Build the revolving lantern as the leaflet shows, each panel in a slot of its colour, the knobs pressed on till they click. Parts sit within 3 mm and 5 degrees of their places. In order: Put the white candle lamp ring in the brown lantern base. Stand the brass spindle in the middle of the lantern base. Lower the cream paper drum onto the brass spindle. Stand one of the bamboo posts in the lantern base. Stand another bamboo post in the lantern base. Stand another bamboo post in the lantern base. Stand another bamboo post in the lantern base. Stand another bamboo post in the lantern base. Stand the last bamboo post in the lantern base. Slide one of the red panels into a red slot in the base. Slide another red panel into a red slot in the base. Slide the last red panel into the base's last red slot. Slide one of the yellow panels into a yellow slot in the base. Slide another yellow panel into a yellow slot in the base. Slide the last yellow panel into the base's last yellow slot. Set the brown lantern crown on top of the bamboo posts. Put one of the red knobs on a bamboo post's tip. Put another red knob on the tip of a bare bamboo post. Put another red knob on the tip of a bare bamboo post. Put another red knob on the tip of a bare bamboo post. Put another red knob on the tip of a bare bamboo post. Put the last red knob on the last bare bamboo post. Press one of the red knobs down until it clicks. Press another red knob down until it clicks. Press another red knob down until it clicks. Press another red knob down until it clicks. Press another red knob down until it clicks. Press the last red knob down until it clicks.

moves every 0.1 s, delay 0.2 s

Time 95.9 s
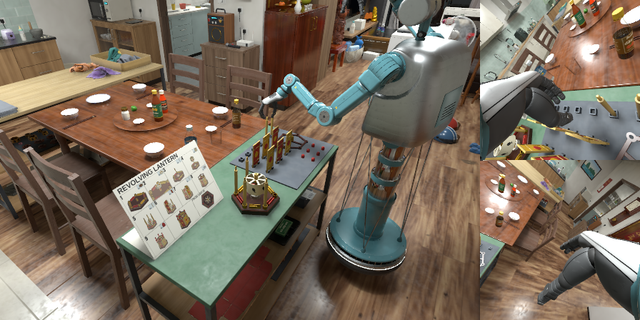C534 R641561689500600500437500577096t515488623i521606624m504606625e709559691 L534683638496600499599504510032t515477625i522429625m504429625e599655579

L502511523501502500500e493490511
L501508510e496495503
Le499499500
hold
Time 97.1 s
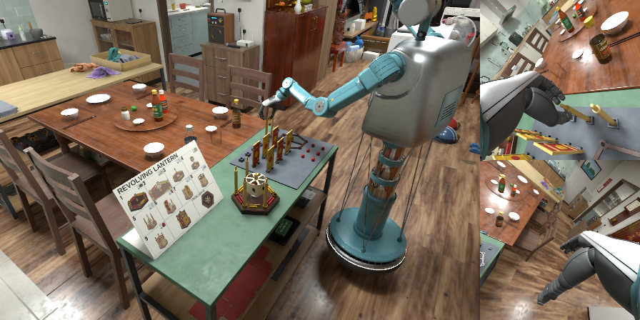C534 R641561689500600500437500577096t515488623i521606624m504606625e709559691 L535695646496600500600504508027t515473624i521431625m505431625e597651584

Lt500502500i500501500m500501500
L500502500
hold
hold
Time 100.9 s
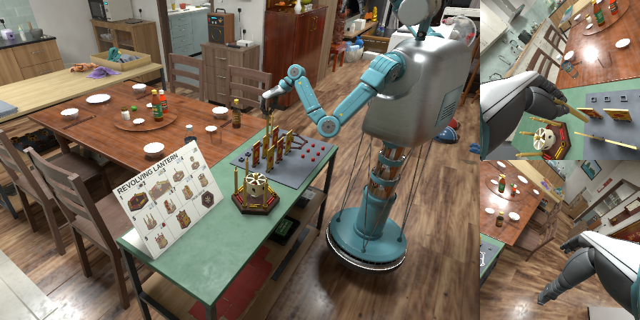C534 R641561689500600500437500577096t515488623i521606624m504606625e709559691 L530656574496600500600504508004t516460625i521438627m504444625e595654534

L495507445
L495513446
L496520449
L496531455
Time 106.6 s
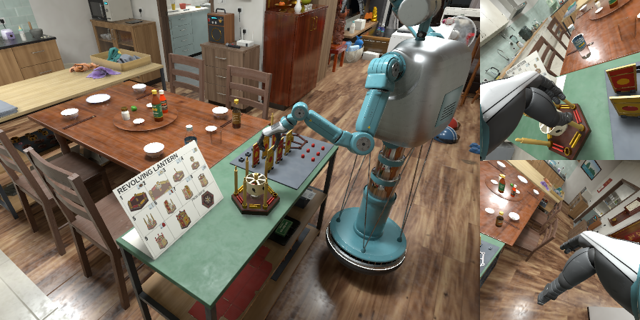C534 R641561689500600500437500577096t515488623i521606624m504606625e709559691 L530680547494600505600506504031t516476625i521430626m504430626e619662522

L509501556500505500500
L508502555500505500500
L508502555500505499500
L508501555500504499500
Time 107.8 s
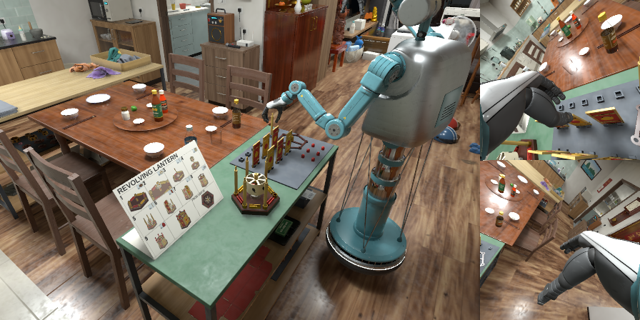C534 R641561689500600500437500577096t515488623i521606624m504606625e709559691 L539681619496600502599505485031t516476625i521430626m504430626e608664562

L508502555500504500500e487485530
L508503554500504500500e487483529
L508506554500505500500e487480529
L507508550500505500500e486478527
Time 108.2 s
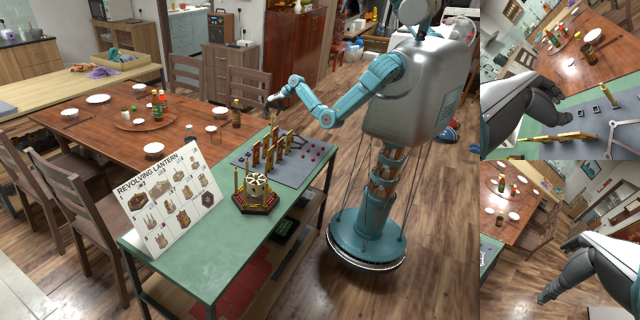C534 R641561689500600500437500577096t515488623i521606624m504606625e709559691 L542682642497600501598504478031t516476625i521430626m504430626e602658576

L506511538e488482519
L503512522e491488510
L501508509501501500500
L500503503
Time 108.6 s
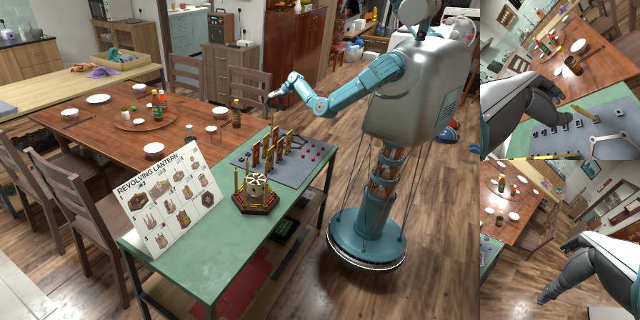C534 R641562689500600500437500577096t515488623i521606624m504606625e709559691 L544686659496600500597504474031t516476625i521430626m504430626e597650585

L500501500
hold
hold
L500508500t500497499i500503499m500501499
L500516501t500493499i500506499m500503499
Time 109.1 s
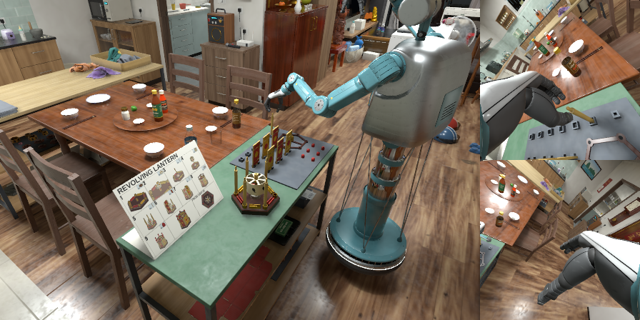C534 R641561689500600500437500577096t515488623i521606624m504606625e709559691 L544687660496600501596504473031t516476625i521430626m504430626e597650585

L501520501t500498500i500502500m500501500
L500520500t500495499i500503499m500501500
L499518500t499502500i500499500m500501500
L499514500
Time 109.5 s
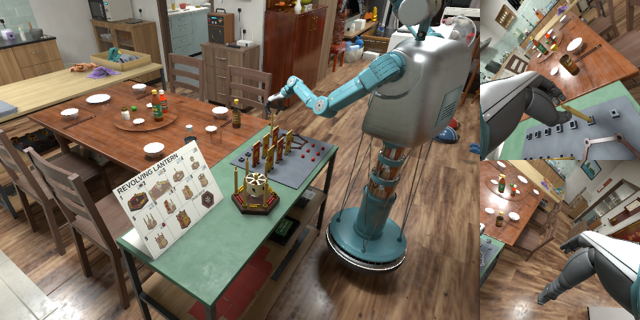C534 R641561689500600500437500577096t515488623i521606624m504606625e709559691 L544694660497600501596504473024t516472624i521434625m504431625e598651585

L500508500
hold
hold
hold
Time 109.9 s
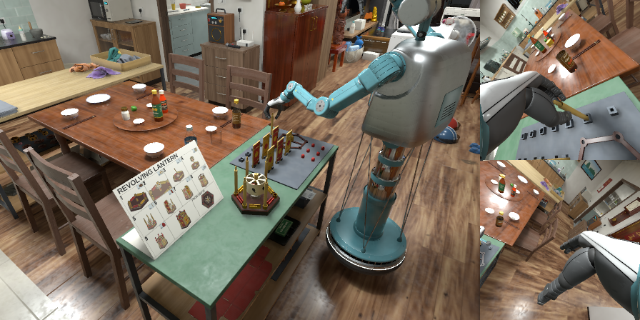C534 R641561689500600500437500577096t515488623i521606624m504606625e709559691 L543699660496600501596504473025t515473624i521433625m504432625e599651585

Lt500497501i501503500m499503501
hold
L500500500t500496501m499503501
Lt500494500i500503500m500503500
Lt501493499m500504500
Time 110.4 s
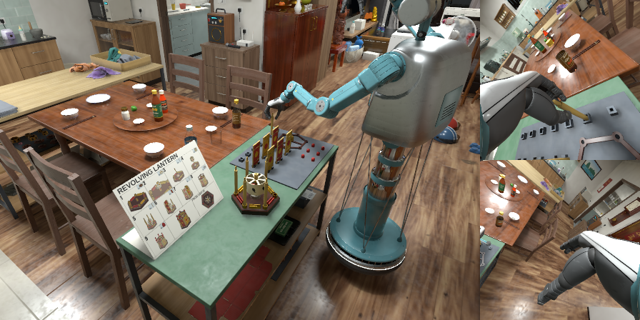C534 R641561689500600500437500577096t515488623i521606624m504606625e709559691 L544699660496600501596504473020t515471625i522436625m503435626e599651585

Lt501493499i499503500m500504500
Lt501493499i499503500m500504499
Lt501494499i500503500m501505499
Lt501494499i500503500m501505499
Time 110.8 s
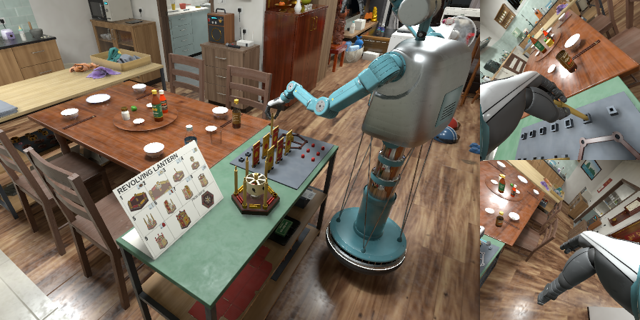C534 R641561689500600500437500577096t515488623i521606624m504606625e709559691 L544699660496600501596504473008t516463624i522439625m503440626e599651585

Lt500493499
Lt499492498i500503500m500505498
Lt499490497m500505498
L500499500t498490497i499503500
L500490500
L500478500i499504499
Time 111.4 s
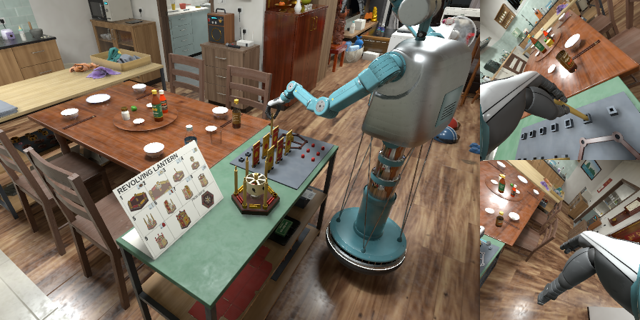C534 R641561689500600500437500577096t515488623i521606624m504606625e709559691 L544699660496600501596504473005t516461625i522439626m504442626e599651585

L500466499
L499457497
L499451493499499500500
L499448488e486491497
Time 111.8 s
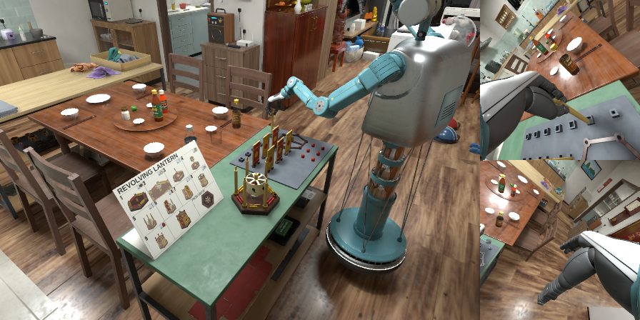C534 R641561689500600500437500577096t515488623i521606624m504606625e709559691 L544688659496600501596504473005t516460625i522439627m504441626e597650585

L499449481500499500500e485492493
L498453472500498500500e486494488
L497461463499497499500
L497470456499497499500
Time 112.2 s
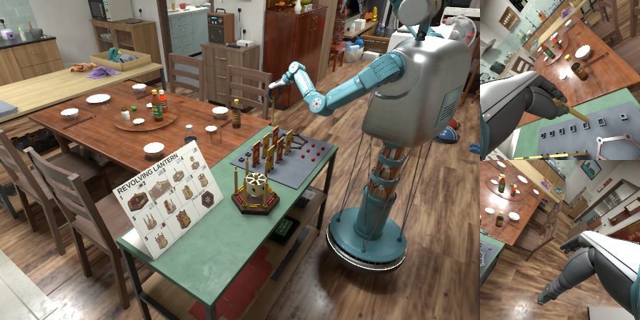C534 R641561689500600500437500577096t515488623i521606624m504606625e709559691 L543666653496600501597505475005t516460625i522439627m504441626e591647581

L497481450499497499500
L496489446499496500500
L496496444499496500500
L496501444500496499500
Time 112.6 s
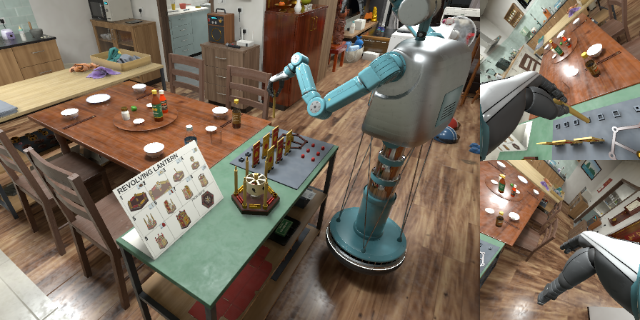C534 R641561689500600500437500577096t515488623i521606624m504606625e709559691 L542654631496600501598504480005t516460625i522439627m504441626e588649569

L495503444500496499500
L495502444499496500500
L496502444499496500500
L496502444499496499500
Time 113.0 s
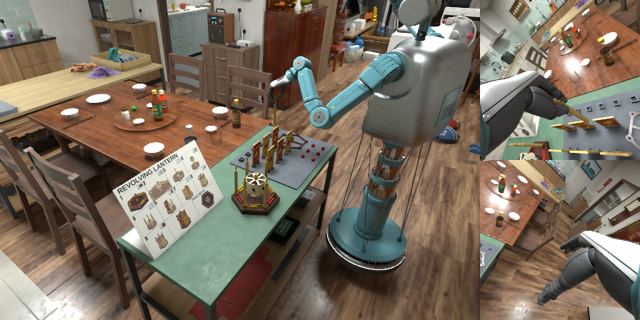C534 R641561689500600500437500577096t515488623i521606624m504606625e709559691 L541655610496600501599504485005t516460625i522439627m504441626e589653550

L496502445499496499500
L496501445499496500500
L496502445499496500500
L496502445499496500500
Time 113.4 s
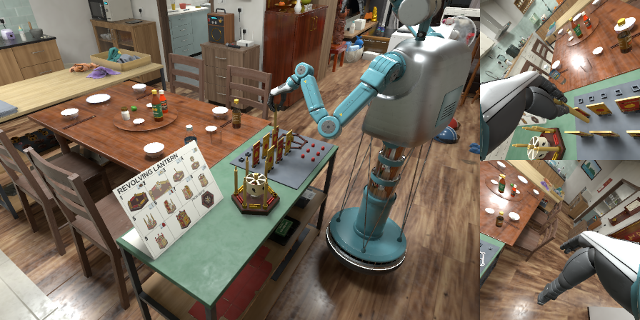C534 R641561689500600500437500577096t515488623i521606624m504606625e709559691 L540655586497600501599503490005t516460625i522439627m504441626e596654533

L496502445500496500500
L496502445500496500500
L496501444499496500500
L496502444499496500500
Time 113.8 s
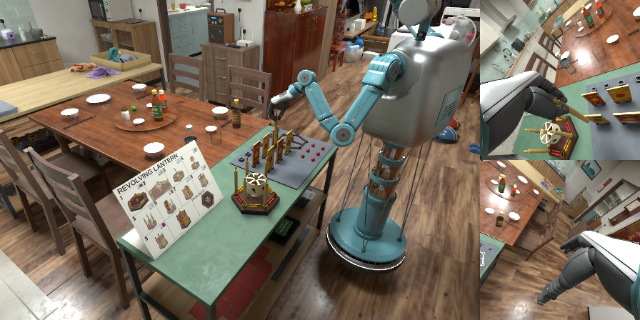C534 R641561689500600500437500577096t515488623i521606624m504606625e709559691 L539656563496600501600504496005t516460625i522439627m504441626e606655520

L496504445499496500500
L496507446499496500500
L497513447500496500500
L497520450500496500500
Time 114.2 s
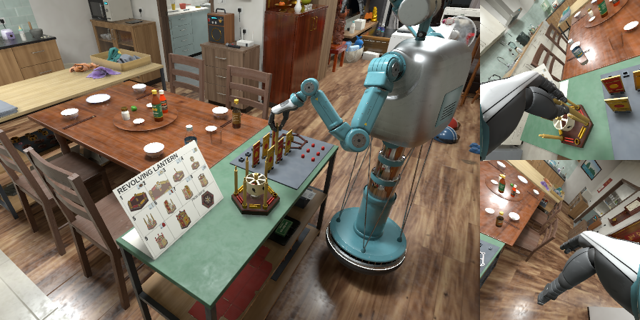C534 R641561689500600500437500577096t515488623i521606624m504606625e709559691 L538657539496600500600504501005t516460625i522439627m504441626e615656513

L497530456499496500500
L497539464499497500500
L498546474
L499548483
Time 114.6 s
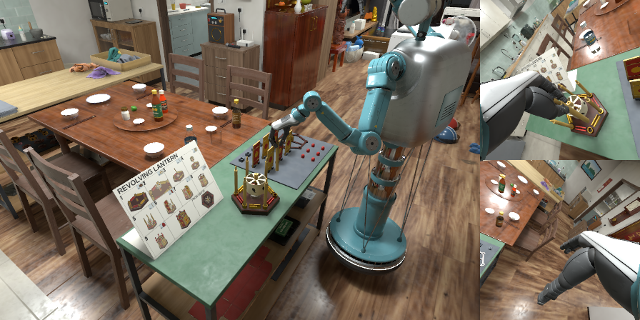C534 R641561689500600500437500577096t515488623i521606624m504606625e709559691 L537667519497600500600503507005t515460625i522439627m504441626e625657511

L500539492499499500500
L500527498
L500514500
hold
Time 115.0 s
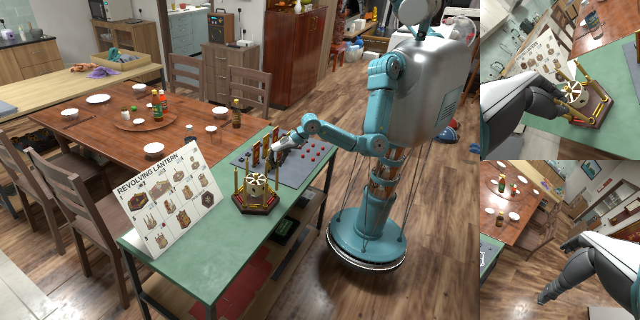C534 R641561689500600500437500577096t515488623i521606624m504606625e709559691 L537685512497600499600503508005t515460625i522439627m504441626e631660514

hold
hold
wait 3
L500500500501500502500
L501501500502500503500
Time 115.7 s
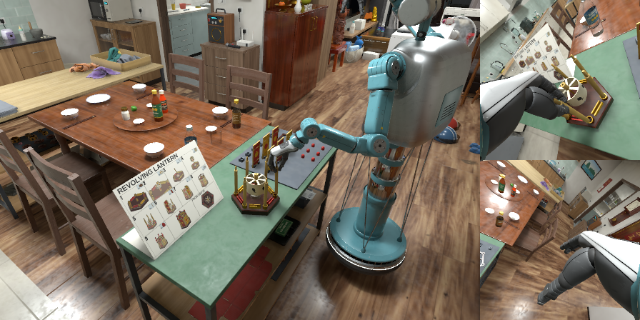C534 R641561689500600500437500577096t515488623i521606624m504606625e709559691 L537687512497600499600503508005t515460625i522439627m504441626e631661515

L502501500502500502500
L502501500502500502500
L500502500
L500503500
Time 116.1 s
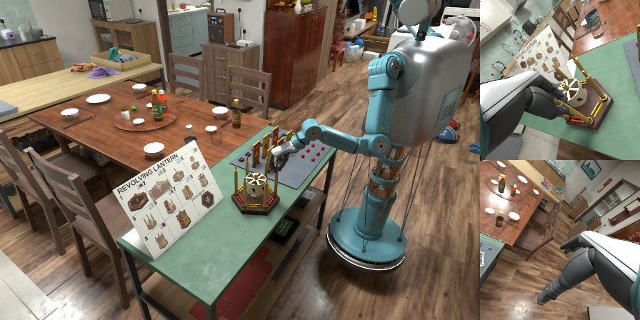C534 R641561689500600500437500577096t515488623i521606624m504606625e709559691 L537688512493600502599507508005t515460625i522439627m504441626e634661515

L500504500
L500505500
L500506500
L500507500
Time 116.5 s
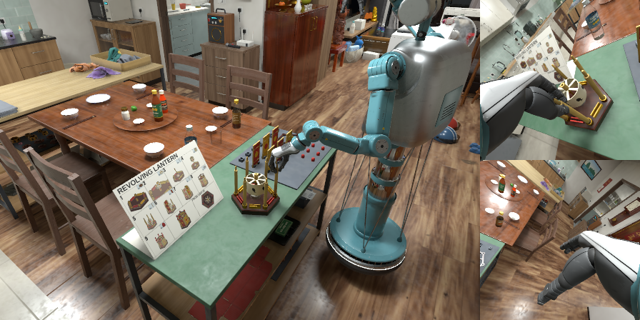C534 R641561689500600500437500577096t515488623i521606624m504606625e709559691 L537689512493600502599507508005t515460625i522439627m504441626e634662516

L500510500
L500511500
L500508500
hold
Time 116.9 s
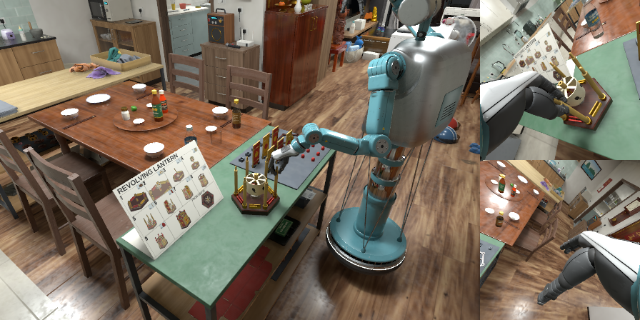C534 R641561689500600500437500577096t515488623i521606624m504606625e709559691 L537693512493600502599507508005t515460625i522439627m504441626e635662517

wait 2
L500501500t499499499i500502499m500503499
L500500500t500501500i500501500m500501500
Li500499500m500499500
Lt500501500i500498500m500498500
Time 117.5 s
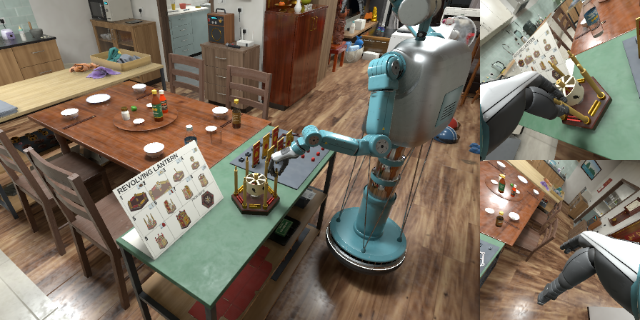C534 R641561689500600500437500577096t515488623i521606624m504606625e709559691 L537694512493600502599507508006t515461625i522439626m503442626e635662517

Lt500501500i500497500m500497500
Lt500502500i500497500m500497500
Lt500509499i500494499m500492499
Lt500514499i499491499m501489499
Li499494499m501492499
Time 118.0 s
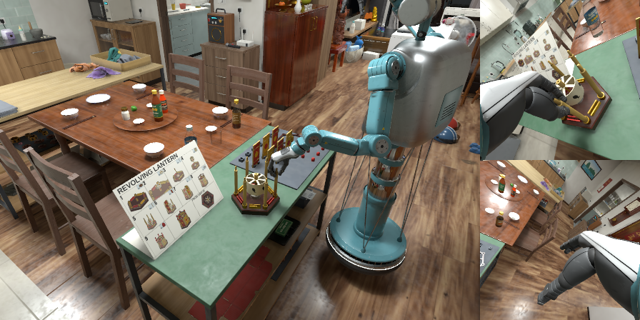C534 R641561689500600500437500577096t515488623i521606624m504606625e709559691 L537694512493600502599507508015t516465625i522435626m503436626e635662517

Lm500497500
Lt500502500
Li500501500m500501500
hold
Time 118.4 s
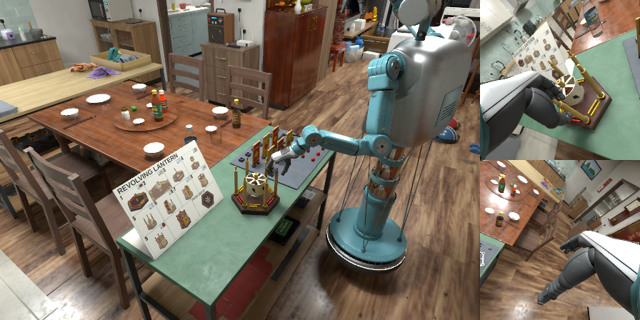C534 R641561689500600500437500577096t515488623i521606624m504606625e709559691 L537694512493600502599507508033t515477624i521429625m504429625e635662517

hold
L500487500
L500475502
L498469510500503500500
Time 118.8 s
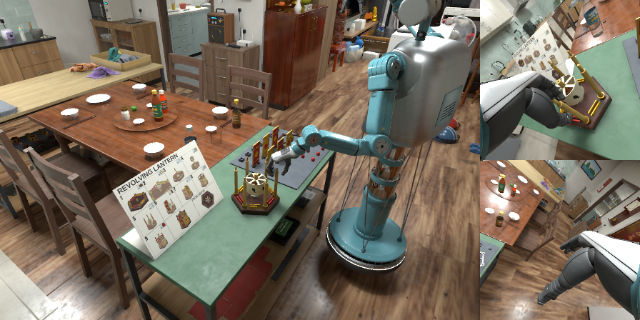C534 R641561689500600500437500577096t515488623i521606624m504606625e709559691 L537692512493600502599507508032t515477624i521430625m504430625e635662517

L495471521500506500500
L490479536500510500500
L487490547500513500500
L486497551499514500500
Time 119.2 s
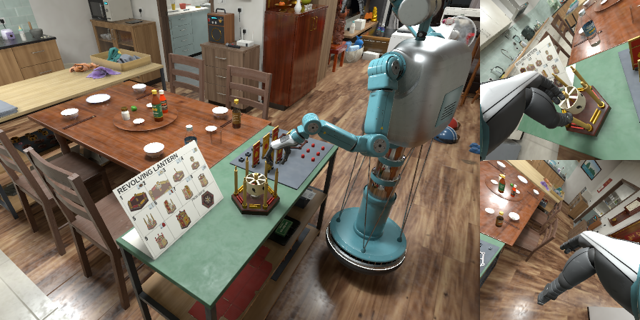C534 R641561689500600500437500577096t515488623i521606624m504606625e709559691 L534680524493600503600507497032t515477624i521430625m504430625e629660515

L487499552499514499500
L487500552500514499500
L486501552500514500500
L486502552500515501500
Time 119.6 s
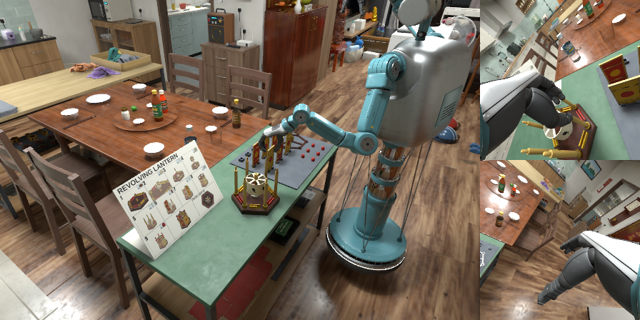C534 R641561689500600500437500577096t515488623i521606624m504606625e709559691 L529679543494600503598506479032t515477624i521430625m504430625e619660518

L486503552500515500500
L486506552500514500500
L487511550500513500500
L488518546500512500500
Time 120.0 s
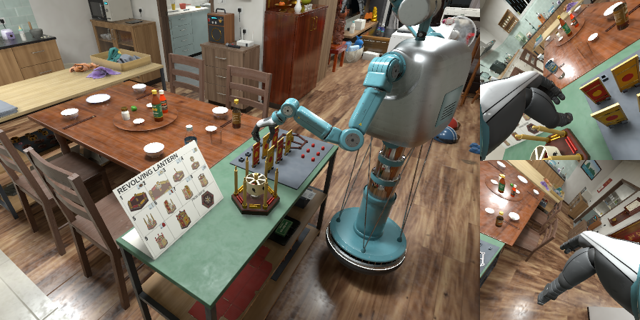C534 R641561689500600500437500577096t515488623i521606624m504606625e709559691 L522681565495600503591506459032t515477624i521430625m504430625e607658525

L489523540500511500500
L492524526500508501500
L496521513
L499513504
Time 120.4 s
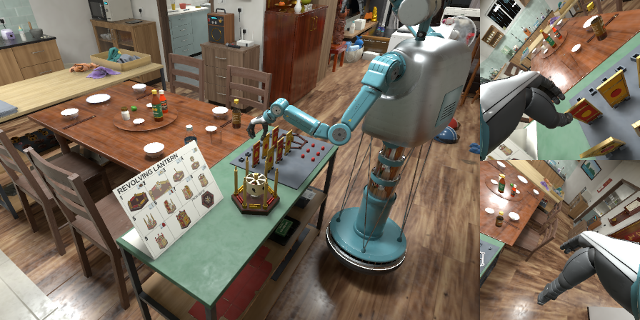C534 R641561689500600500437500577096t515488623i521606624m504606625e709559691 L517690581496600502584505445032t515477624i521430625m504430625e600657533

hold
hold
hold
hold
L500507500t500496500i500505500m500505500
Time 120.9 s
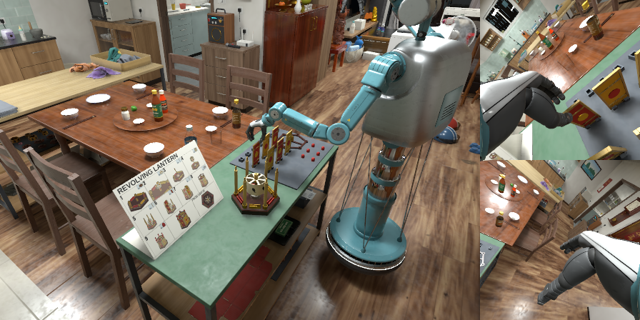C534 R641561689500600500437500577096t515488623i521606624m504606625e709559691 L517693582495600503583506445032t515477624i521430625m504430625e601658534

L500514501
L500516501i500505500m500505500
L500513501t500497500i500505500m500505500
L501508500t500497500i500505500m500505500
